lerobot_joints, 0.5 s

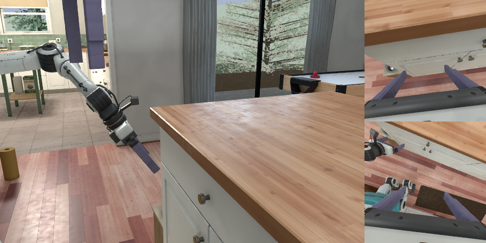R joints 3 128 27 94 -47 112 -159, 315 -398 435, 0 0 -100, 0 -100 0, 128. L joints 98 -7 -115 76 67 -58 85, 566 -116 75, 55 -12 -83, -21 -98 0, 128. Torso joints 284. Camera 167 -971 478, 51 82 -28, 85 -53 -1
{"right_j1.pos": 3.5, "right_j2.pos": 127.5, "right_j3.pos": 27.4, "right_j4.pos": 93.5, "right_j5.pos": -46.8, "right_j6.pos": 112.3, "right_j7.pos": -159.2, "right_grip.pos": 100, "left_j1.pos": 97.6, "left_j2.pos": -7.2, "left_j3.pos": -114.8, "left_j4.pos": 76.4, "left_j5.pos": 67.3, "left_j6.pos": -58.4, "left_j7.pos": 84.6, "left_grip.pos": 100, "t1.pos": 284.0}

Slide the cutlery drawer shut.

{"done": true}
